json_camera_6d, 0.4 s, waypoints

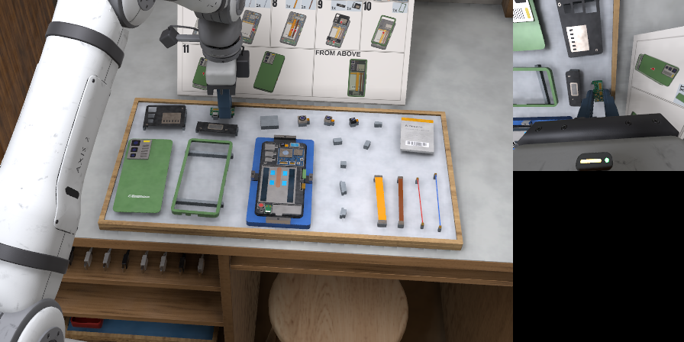R -55 -114 1327, 2 69 72, 3 -72 69, 18. Base. Camera 912, -1 -69 -72
{"arm": {"position": [-0.055, -0.114, 1.327], "rotation": [-1.000, -0.007, 0.031, 0.026, -0.721, 0.692], "gripper": 0.018}, "base": [0.000, 0.000, 0.000]}

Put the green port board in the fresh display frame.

{"arm": {"position": [-0.053, -0.118, 1.316], "rotation": [-1.000, -0.007, 0.031, 0.026, -0.721, 0.692], "gripper": 0.000}, "base": [0.000, 0.000, 0.000]}
